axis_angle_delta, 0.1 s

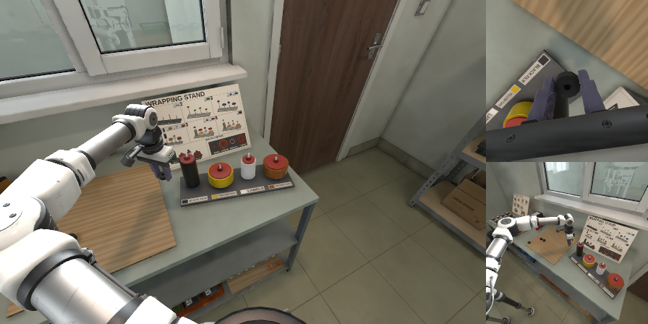R 691 379 140, 1 0 -100, 12 99 0, 31. Base. Camera 252 17 659, 72 15 -67, 20 -98 0

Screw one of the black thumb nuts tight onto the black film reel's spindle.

position: 0.9 -0.6 1.7; rotation: -0.05 -0.01 1.00 10.0; gripper: 2.5
base: 0.0 0.0 0.0
